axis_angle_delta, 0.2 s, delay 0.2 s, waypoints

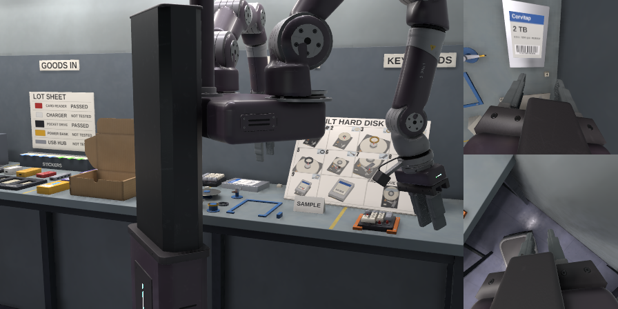R 339 -286 949, 30 -10 -95, -3 -100 10, 28. L 407 509 975, 17 16 -97, 87 44 22, 59. Base. Camera -491 -983 1245, 45 88 -15, 89 -46 0

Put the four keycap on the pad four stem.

right position: 0.0 0.0 0.0; rotation: 0.95 0.31 -0.07 0.1
left position: 0.8 1.3 -2.5; rotation: -0.65 0.52 0.55 10.0
base: 0.1 0.0 0.0
